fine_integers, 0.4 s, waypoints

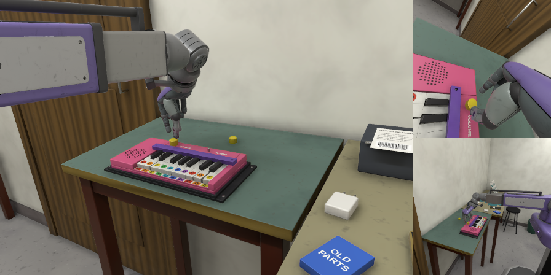R 682 -23 932, -1 0 -100, 59 81 -1, 14, tips 15 24 122, 15 70 123, 6 36 86, -9 31 78, -18 32 69. Base. Camera 31 -453 1214, 83 42 -37, 43 -90 -7
68160,-2335,93245,-9718,-29837,93,1368,1474,2448,12176,1505,7037,12271,645,3594,8582,-882,3109,7752,-1766,3191,6864,0,0,0

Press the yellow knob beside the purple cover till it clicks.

68996,-832,92645,-9716,-29832,-72,1292,1494,2452,12177,1477,7038,12268,642,3609,8612,-911,3111,7796,-1755,3253,7062,-95,11,0
